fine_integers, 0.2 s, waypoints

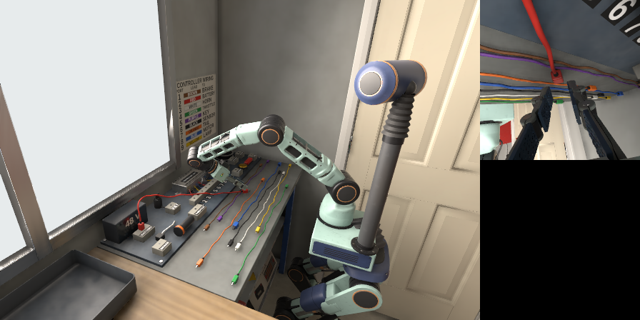R 467 -41 49, -52 -57 -63, 74 -67 -1, 28. Base. Camera 47 1017 678, 35 -85 -40, -92 -39 3
46723,-4066,4890,23375,10463,-11202,2752,0,0,0

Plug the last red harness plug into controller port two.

46427,-4353,3590,23370,10420,-11230,2597,-12,5,1
